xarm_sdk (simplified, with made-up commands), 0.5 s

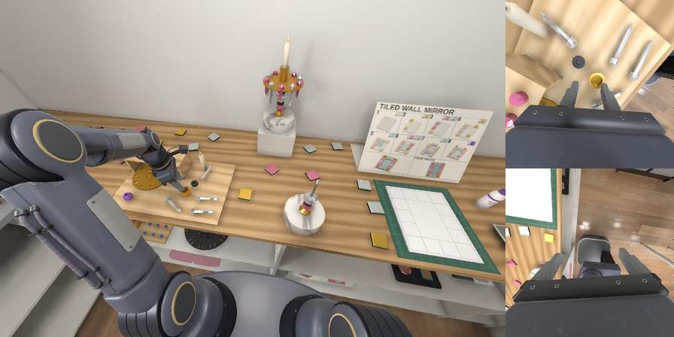R 118 -484 1192, 0 0 -100, -98 -21 0, 110. L 432 351 925, 9 -16 -98, -90 -44 -1, 42. Base. Head 8 49. Camera 48 11 1504, 65 9 -75, 14 -99 0
right.set_servo_cartesian([117.6, -483.5, 1192.4, 179.8, 0.0, -77.8])
right.set_gripper_position(850)
left.set_servo_cartesian([432.3, 351.1, 924.9, -179.6, -10.7, -64.0])
left.set_gripper_position(328)
base.move(0.0, 0.0, 0.0)
head.move(8.1, 49.0)

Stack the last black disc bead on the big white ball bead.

right.set_servo_cartesian([117.1, -483.5, 1192.5, 179.9, -0.1, -77.8])
left.set_servo_cartesian([472.5, 326.5, 924.5, -180.0, -36.8, -29.4])
base.move(0.1, 0.0, 0.0)
